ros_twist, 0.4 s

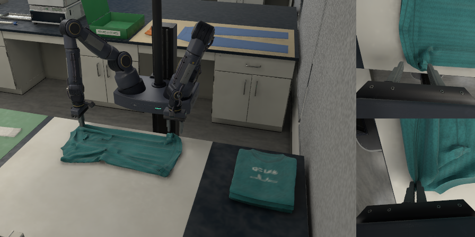R 320 -348 28, -1 0 -100, 100 0 -1, 4. L 321 197 86, 0 0 -100, 0 -100 0, 56. Base. Camera 1818 608 1128, -82 -22 -53, -26 97 0

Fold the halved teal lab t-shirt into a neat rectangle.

right_twist: {linear: {x: 0.000, y: 0.000, z: 0.000}, angular: {x: 0.00, y: 0.00, z: 0.00}}
right_gripper: {position: 0.000}
left_twist: {linear: {x: -0.005, y: -0.009, z: -0.002}, angular: {x: 0.00, y: 0.00, z: -0.01}}
left_gripper: {position: 0.051}
cmd_vel: {linear: {x: 0.000, y: 0.000}, angular: {z: 0.000}}
